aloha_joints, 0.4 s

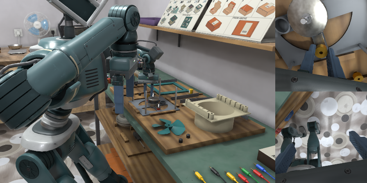R joints 113 68 -75 126 -60 113 -114, 300 -268 1099, 0 0 -100, 0 -100 0, 110. L joints 45 106 -63 130 -93 70 -62, 269 423 868, 0 1 -100, -100 -2 0, 23. Torso joints 351. Base. Camera 441 -858 1333, -17 93 -33, 98 18 1
[0.786, 1.849, -1.103, 2.264, -1.615, 1.219, -1.077, 0.21, 1.975, 1.190, -1.316, 2.205, -1.043, 1.965, -1.998, 1.00, 0.351, 0.000, 0.000, 0.000]

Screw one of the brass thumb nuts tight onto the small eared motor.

[0.808, 1.840, -1.128, 2.263, -1.628, 1.225, -1.966, 0.00, 1.973, 1.190, -1.317, 2.207, -1.045, 1.963, -1.998, 1.00, 0.352, 0.000, 0.000, 0.000]
